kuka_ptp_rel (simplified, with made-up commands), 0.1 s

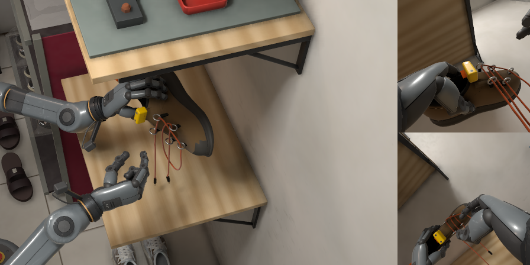R joints -10 44 -11 128 -21 -14 141, 552 -196 307, 58 81 -3, 81 -57 17, 14, tips 16 25 123, 25 68 125, 6 44 75, -13 41 66. L joints 28 14 -37 87 -99 -32 122, 657 -58 300, 94 -30 -18, -18 0 -98, 58, tips 17 -9 124, 27 -81 125, 6 -86 125, -16 -88 121. Torso joints 654. Camera 324 -1005 1558, 25 53 -81, 93 -36 5

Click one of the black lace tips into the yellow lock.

R: PTP_REL {A1 -0.10, A2 4.56, A3 -0.03, A4 -0.26, A5 3.50, A6 -2.35, A7 0.73}
R: GRIP(13.7)
R: SET_thumb({thumb_x 1.2, thumb_y 1.3, thumb_z 0.0})
L: PTP_REL {A1 0.29, A2 0.45, A3 -0.36, A4 -0.39, A5 -0.57, A6 -0.37, A7 1.70}
L: GRIP(42.7)
